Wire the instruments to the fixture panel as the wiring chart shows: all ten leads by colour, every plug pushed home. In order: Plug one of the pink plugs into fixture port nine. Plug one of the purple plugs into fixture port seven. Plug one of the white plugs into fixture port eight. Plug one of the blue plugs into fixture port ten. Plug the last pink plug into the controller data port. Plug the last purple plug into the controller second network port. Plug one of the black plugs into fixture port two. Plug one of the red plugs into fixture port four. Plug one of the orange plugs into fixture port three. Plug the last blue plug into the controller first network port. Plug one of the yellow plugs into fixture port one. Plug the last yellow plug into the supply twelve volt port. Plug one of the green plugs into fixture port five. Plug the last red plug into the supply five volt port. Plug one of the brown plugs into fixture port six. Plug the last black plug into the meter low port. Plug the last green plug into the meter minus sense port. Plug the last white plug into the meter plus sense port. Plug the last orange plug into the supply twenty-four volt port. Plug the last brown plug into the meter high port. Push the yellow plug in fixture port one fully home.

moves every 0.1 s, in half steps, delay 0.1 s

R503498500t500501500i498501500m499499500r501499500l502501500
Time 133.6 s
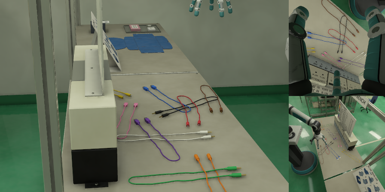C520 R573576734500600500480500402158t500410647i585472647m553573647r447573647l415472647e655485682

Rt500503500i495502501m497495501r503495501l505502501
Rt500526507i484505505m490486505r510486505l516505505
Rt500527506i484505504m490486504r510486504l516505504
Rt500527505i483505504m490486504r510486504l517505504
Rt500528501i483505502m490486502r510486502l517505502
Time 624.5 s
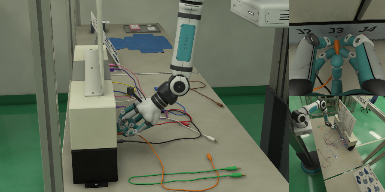C520 R482659598426567494549560563023t500475646i523492647m509509644r513483593l490496643e550519620

R494496500
R496496502
hold
hold
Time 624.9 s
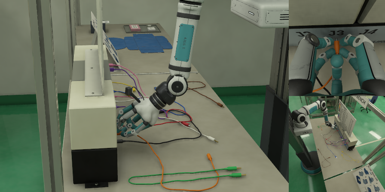C520 R482659598427568494550560563023t500475646i523492647m508509644r513483593l490496643e550519620

hold
hold
hold
R494496500
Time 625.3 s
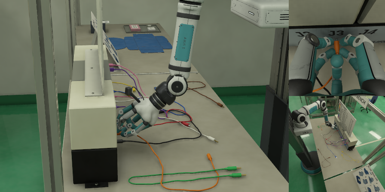C520 R482659598427568494550560563023t500475646i523492647m508509644r513483593l490497643e549519620

R493496499500500503500
R490496499
R490494499
hold
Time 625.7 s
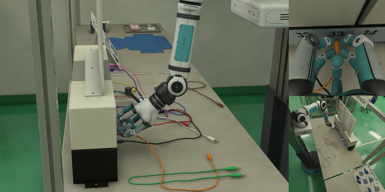C520 R481659597426567494549560563023t500475646i523492647m507511645r513483593l490497642e549519620

hold
hold
hold
hold
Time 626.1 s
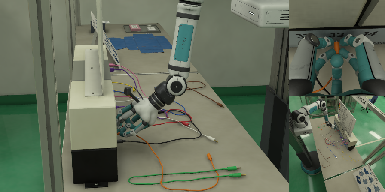C520 R481659598426567494549560563024t500475646i523492647m507511645r513483593l490498642e549519620

hold
hold
Rm504506500l493498500
hold
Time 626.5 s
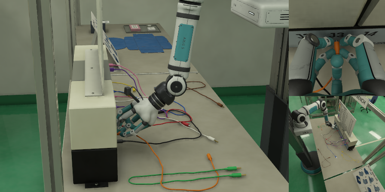C520 R481659598426567494549560563024t500475646i523492647m507511645r513483593l489498642e549519620

Rm504505500l493497500
Rt500500501m505506500l493497500
Rm502503500l493498499
Rm501501500l496499499
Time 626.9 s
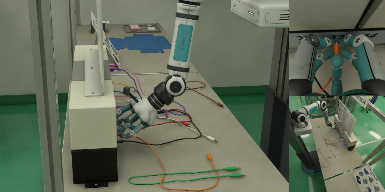C520 R480659597426567494549560563028t500477646i523493646m512518644r513483593l481495642e549519620

hold
Rt500498500m499499500
Rt500497500
Ri501499501
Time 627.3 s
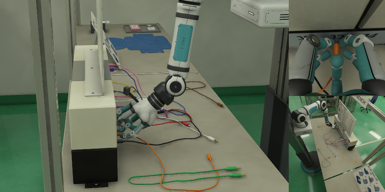C520 R480659597426567494549560563028t500476646i523492647m512518644r513483593l478494641e549519620

Rt500497501
hold
R501498501
R504500501499498501500
R509500503t500499501
R514502505500496503500t500500502i501500500
R520504505499496504500t500501501i500500499m500499501l501500503
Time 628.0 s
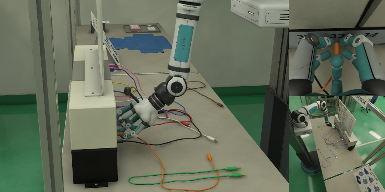C520 R481659597425566493548561564029t500475647i524492647m512518644r513483593l478494641e549520620

R517504505499496504500m500499502l504501502
R513500504t500500499l505501501
Rl503500502
hold
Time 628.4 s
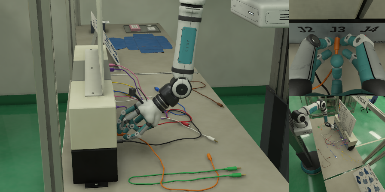C520 R484660598424564491545562565028t500476647i524492646m512517646r513483593l482495643e550520619

Rl499499503
hold
Rm496494500l507502500
Rm495493499l509503498
Rm494492497l510503497
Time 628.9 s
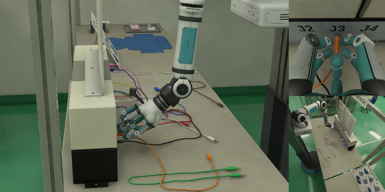C520 R484660598424564491545562564025t500475647i524492646m509513646r513483593l486495646e550520620

Rm493491495l511503495
Rm493491495l511503495
Rm494491495l511504494
Rm493491494l511505494
hold
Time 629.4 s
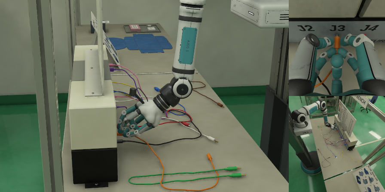C520 R484660598424564491545562564021t500475647i524492646m506507644r513483593l492496644e550520619

hold
R500498503
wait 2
R496494502
R492490503
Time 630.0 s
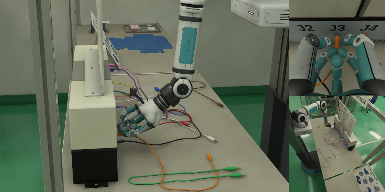C520 R484660598424564491545562565021t500475647i524492646m506506644r513483593l493497644e550520620

R487488502
R486490501
R487492499
hold
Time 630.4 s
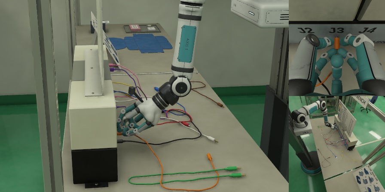C520 R483659598424565491545561565021t500475647i524492646m505508645r513483593l492499645e549519620

hold
R486494498
R483492498
R481492496l512501493
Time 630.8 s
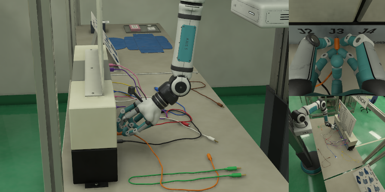C520 R483659598425565491545561565021t500475647i524492646m505509645r513483593l491500645e549519620

R480492495m495489493
hold
R490496499
R494498500
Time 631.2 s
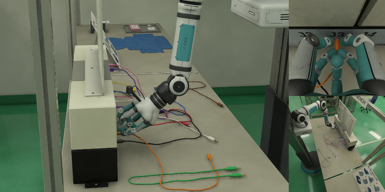C520 R481658598425565491545561565021t500475647i524492646m505509645r513483593l491500645e549519621

R500500500
hold
R497498500
hold
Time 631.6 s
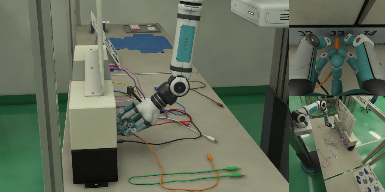C520 R482659598424565491545562565021t500475647i524492646m506507644r513483593l492498644e549520620

hold
Rm504506500l493498500
hold
hold
Rm504506500l493498500
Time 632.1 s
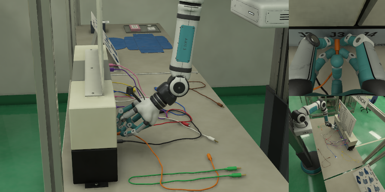C520 R481659597424564491545562564025t500475647i524492646m509512644r513483593l487496644e549520621

Rm505506500l492497501
Rm503504502l495498502
Rm501502502
Rm499500502
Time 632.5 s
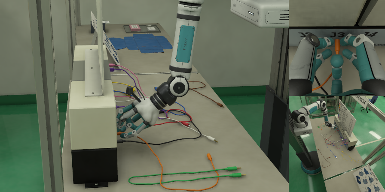C520 R481659597424564491545562564029t500475647i524492646m513517646r513483593l480494646e549520620

hold
Rl500500501
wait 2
R506492503
R510486504
R520478505
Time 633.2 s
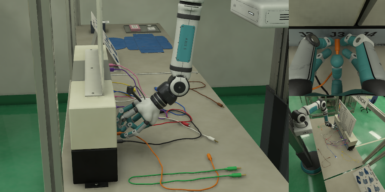C520 R482657597424564491545562564028t500475647i524492646m512517646r513483593l480494647e550518620

R531470507
R543464515501506499500
R550466525500514497500
R552470541500526497500
